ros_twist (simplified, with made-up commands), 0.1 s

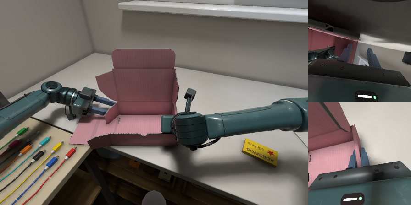R 470 -74 38, 74 1 -68, 0 -100 -1, 9. L 541 168 33, 0 -93 -38, 100 0 0, 46. Base. Head 0 40. Camera 114 0 422, 77 0 -64, 0 -100 0

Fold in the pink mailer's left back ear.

right_twist: {linear: {x: -0.004, y: 0.002, z: -0.001}, angular: {x: 0.00, y: 0.00, z: 0.00}}
right_gripper: {position: 0.007}
left_twist: {linear: {x: -0.027, y: -0.100, z: -0.001}, angular: {x: 0.00, y: 0.00, z: 0.00}}
left_gripper: {position: 0.044}
cmd_vel: {linear: {x: 0.000, y: 0.000}, angular: {z: 0.00}}
head: {pan: 0.00, tilt: 0.00}
